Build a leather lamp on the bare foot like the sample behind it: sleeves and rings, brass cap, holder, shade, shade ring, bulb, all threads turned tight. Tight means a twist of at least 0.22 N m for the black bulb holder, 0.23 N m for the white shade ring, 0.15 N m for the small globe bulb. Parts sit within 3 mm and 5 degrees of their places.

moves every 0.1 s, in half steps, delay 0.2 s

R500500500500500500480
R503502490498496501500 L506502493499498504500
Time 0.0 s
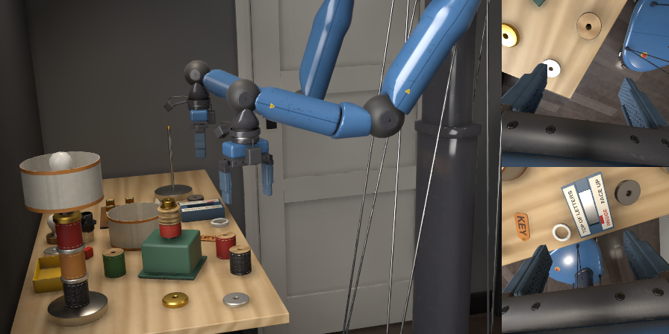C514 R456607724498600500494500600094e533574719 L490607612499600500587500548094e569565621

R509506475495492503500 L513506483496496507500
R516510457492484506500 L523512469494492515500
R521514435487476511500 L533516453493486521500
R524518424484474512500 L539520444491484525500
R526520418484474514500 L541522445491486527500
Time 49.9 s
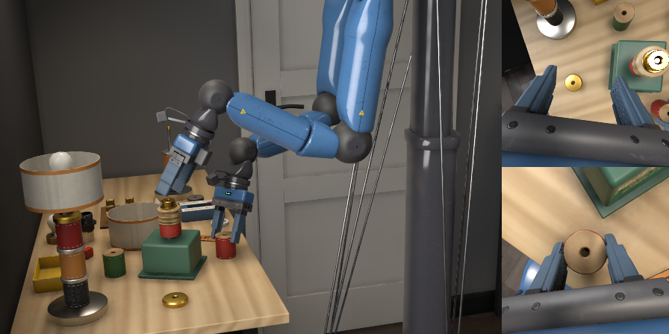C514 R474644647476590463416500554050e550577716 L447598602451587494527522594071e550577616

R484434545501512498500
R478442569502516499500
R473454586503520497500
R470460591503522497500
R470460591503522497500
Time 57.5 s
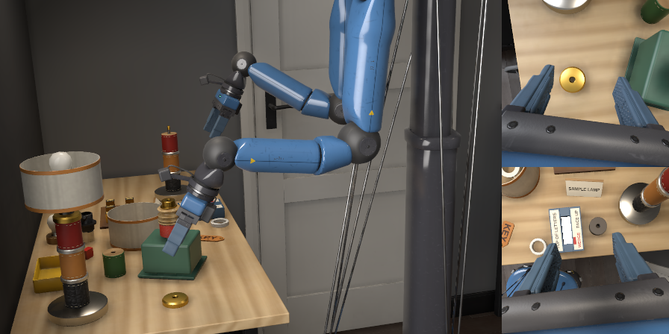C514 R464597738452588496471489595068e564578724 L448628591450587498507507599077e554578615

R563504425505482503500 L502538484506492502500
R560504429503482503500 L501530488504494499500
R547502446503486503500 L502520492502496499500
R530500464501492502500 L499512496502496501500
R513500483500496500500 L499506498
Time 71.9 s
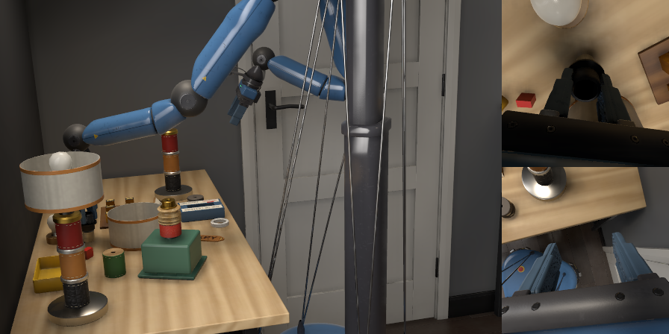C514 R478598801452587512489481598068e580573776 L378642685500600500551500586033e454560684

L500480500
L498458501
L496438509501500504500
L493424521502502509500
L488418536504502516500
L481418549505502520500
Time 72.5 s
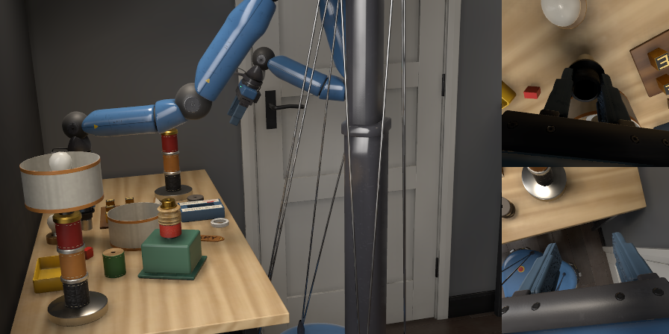C514 R478598801452587512489481598068e580573776 L377632686498600500551501586033e457562685

L479420557503504519500
L477422558504504518500
L478426560504504516500
L478426562505504514500
L479428565504504509500
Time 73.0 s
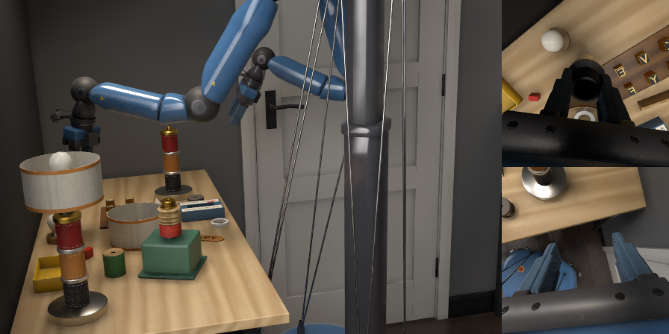C514 R478598801452587512489481598068e580573776 L372609700480598505553507585033e462565689

L478430567502504507500
L480432567503504503500
L480432569502504501500
L480434569502504499500
L481438565502504499500
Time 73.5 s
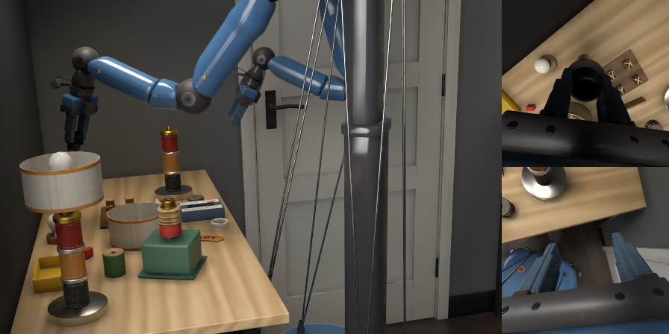C514 R478598801452587512489481598068e580573776 L366588721474596508556508582033e454558698

L484448552501504498500
L490462537501504498500
L497480518
hold
L501498498
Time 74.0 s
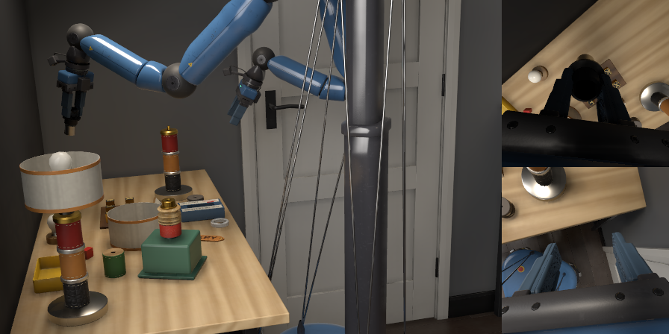C514 R478598801452587512489481598068e580573776 L362576734476597510559506581033e447550704

hold
hold
hold
B499498500
B496494500
B491489500
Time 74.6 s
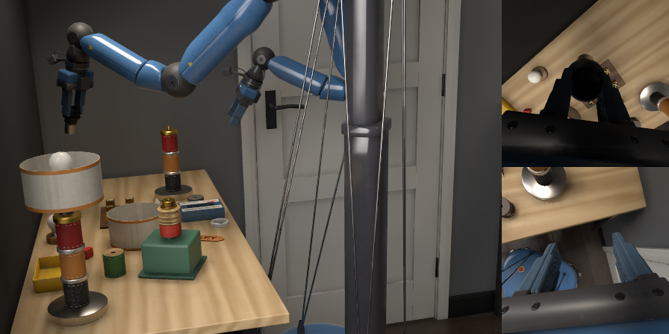C514 R478598801452587512489481598068e580573776 L362576734476597510559506581033e447550705

B486483499
B482477499
B478472499
B475468500
B472465499
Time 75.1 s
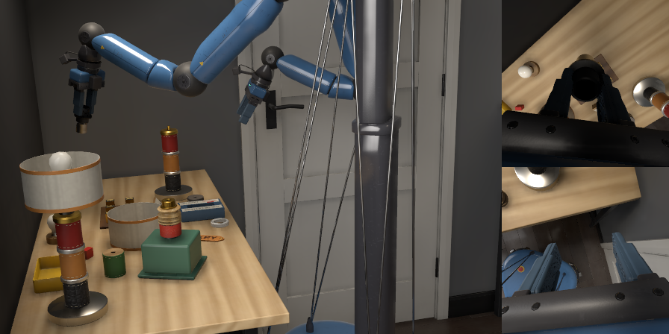C514 R487598806452587512489481598068e588573781 L372576739476597510559506581033e454550709

B471463499
B470461499
B469461499
B469461499
B471463499
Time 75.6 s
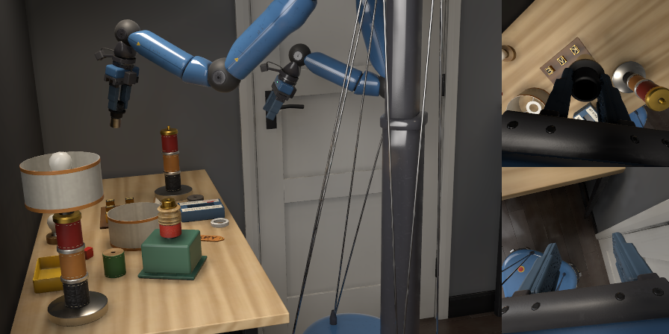C514 R511598819452587512490481598068e610573792 L395576752476597510559506580033e477550721

B473465499
B475468499
B478472500
B481477500
B485482500
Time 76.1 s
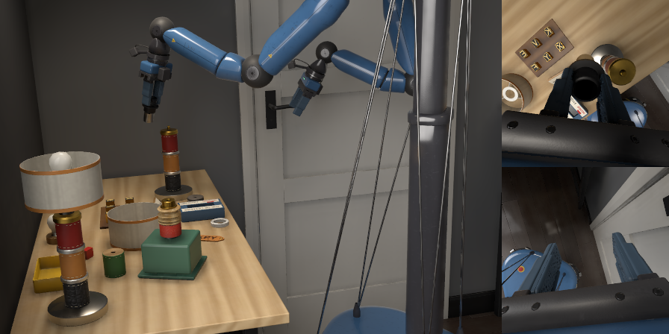C514 R534598831451587512490481598068e634573804 L418575765476596510560506580033e500550734

B490487499
B495493500
hold
hold
hold
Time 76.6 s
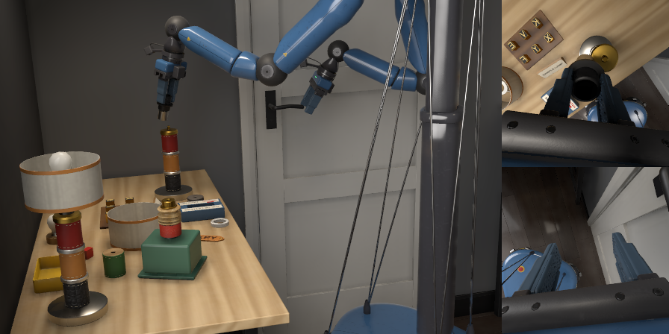C514 R543598836451587512490481598068e644573810 L427575769476596510559506580033e510550739

hold
hold
hold
hold
hold
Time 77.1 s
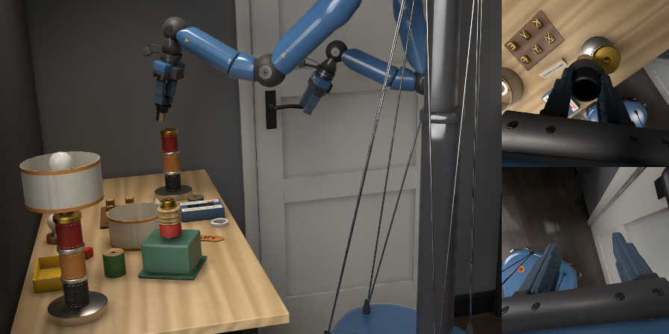C514 R542598835452587512490481598068e644573810 L426576769476597511559506580033e510550739

hold
hold
L500502508498500493500
L503504521495500486500
L502506533491500481500
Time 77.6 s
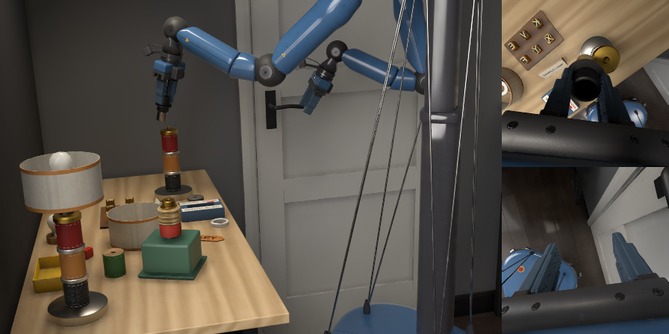C514 R542598835452587512490481598068e644573810 L426576769477597510560506580033e510550739

L501510542488500476500
L502512540490500477500
L503514530493500480500
L502518517497500489500
L501518504
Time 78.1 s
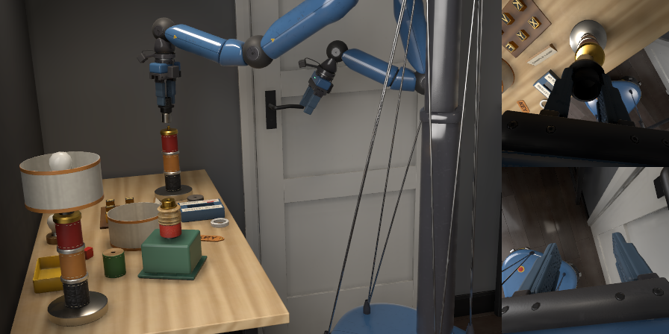C514 R542598836452587512490481598068e644573810 L426579779497600501560501580033e502537747

L502518499
L502516499
L500512500
hold
hold
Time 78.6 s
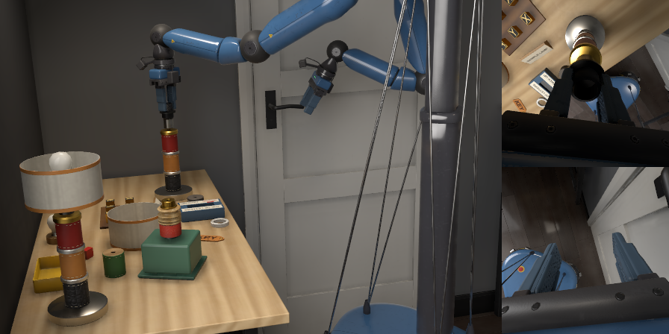C514 R542598835452587512490481598068e644573810 L427584780500600500560500580033e500534749

L499504502500546500500
L499504502500592500500
L499504502500606500500
L499504502500610500500
L499504502500610500500
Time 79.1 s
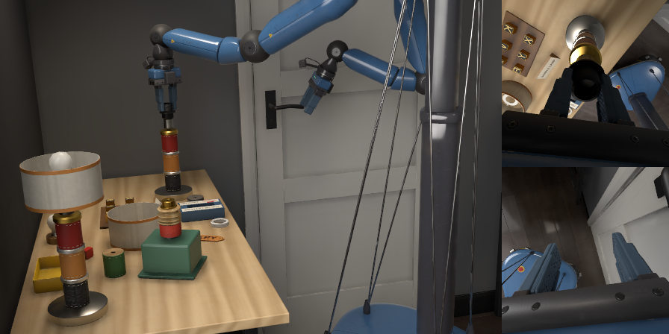C514 R542598835452587512490481598068e644573810 L427584780500600500589500546033e500533749

L499504502500610500500
L501504502500610500500
L501504502500608500500
L501504502500608500500
L501504502500610500500
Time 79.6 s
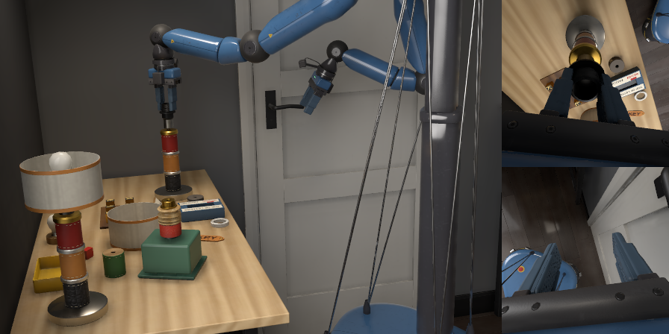C514 R542598835452587512490481598068e644573810 L427584780500600500585500447033e500533749

L501504502500610500500
L501502502500610500500
L502502501500610500500
L502502501500610500500
L502502501500610500500
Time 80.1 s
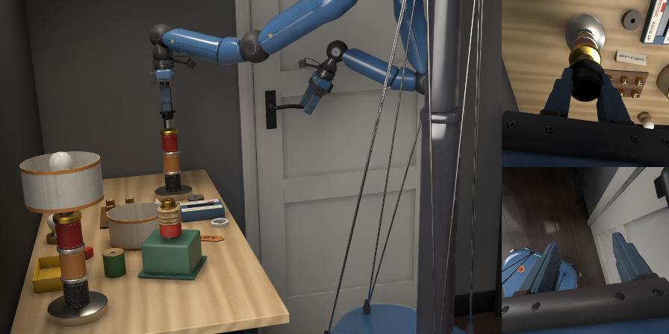C514 R542598835452587512490481598068e644573810 L427584780500600500498500400033e500533749

L502502501500608500500
L502502501500610500500
L502502501500610500500
L500502500500610500500
L500500500500610500500
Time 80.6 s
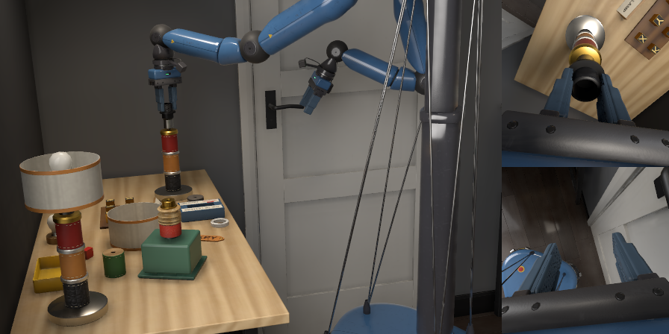C514 R542598836452587512490481598068e644573810 L427584780500600500413500452033e500534749

L500500500500608500500
L500500500500608500500
L500500500500608500500
L500500500500608500500
L500500500500608500500
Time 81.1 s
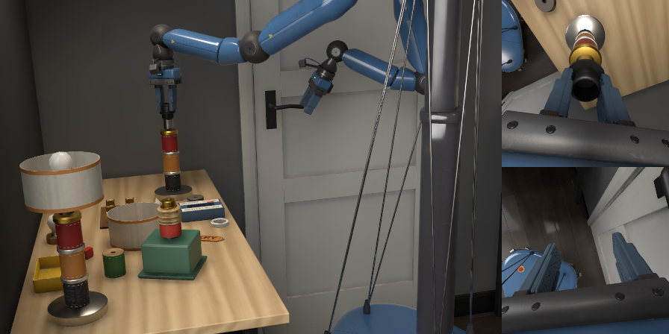C514 R542598836452587512490481598068e644573810 L427584780500600500414500551033e500534749

L500500500500608500500
L499498502500608500500
L499500502500600500511
L499498502500562500500
L498498501500522500500
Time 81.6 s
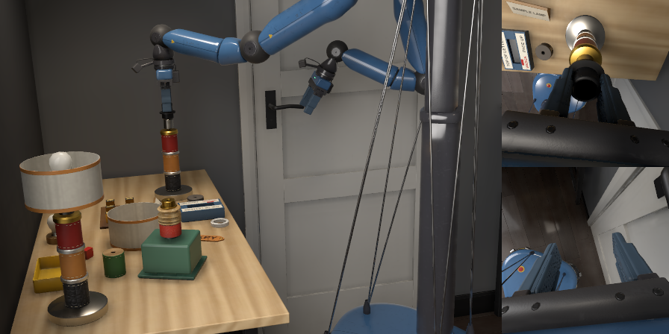C514 R542598835452587512490481598068e644573810 L427584780500600500499500600033e500534749

hold
L500500500
hold
hold
hold
